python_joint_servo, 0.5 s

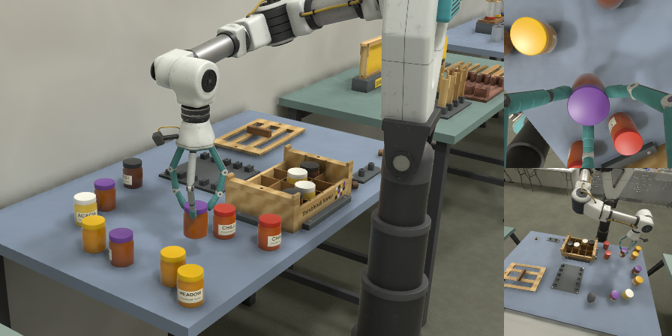R joints 72 12 -94 88 -108 82 -30, 430 94 121, 0 0 -100, 30 -95 0, 47, tips 0 -29 199, 26 16 199, -27 16 199. Torso joints 481. Base. Camera -217 1395 800, 34 -86 -37, -92 -38 3
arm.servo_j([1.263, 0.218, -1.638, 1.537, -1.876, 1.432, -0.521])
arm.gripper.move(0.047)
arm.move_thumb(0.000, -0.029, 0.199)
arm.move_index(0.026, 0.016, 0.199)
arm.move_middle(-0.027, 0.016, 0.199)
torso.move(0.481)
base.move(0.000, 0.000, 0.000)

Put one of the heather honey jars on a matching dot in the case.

arm.servo_j([1.323, 0.478, -1.597, 1.798, -1.824, 1.481, -0.436])
arm.gripper.move(0.033)
arm.move_thumb(0.000, -0.017, 0.196)
arm.move_index(0.011, 0.007, 0.195)
arm.move_middle(-0.011, 0.007, 0.195)
